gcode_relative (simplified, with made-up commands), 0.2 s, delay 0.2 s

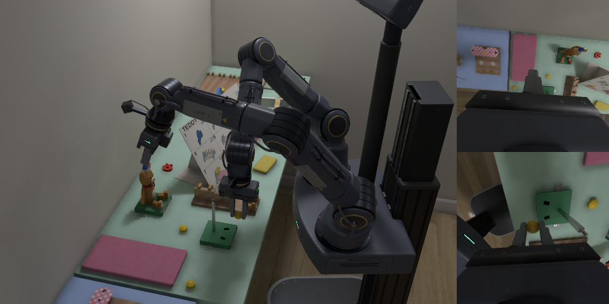R 360 46 108, 1 1 -100, 96 -29 1, 26. L 616 103 352, 33 -9 -94, -26 -96 0, 0. Base. Camera 413 1288 1191, -1 -82 -57, -100 2 0

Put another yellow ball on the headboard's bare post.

T1 G91 G1 X0.2 Y-51.1 Z20.8 A0.0 B0.0 C0.0 S0.4
T2 G91 G1 X-0.1 Y-0.3 Z0.1
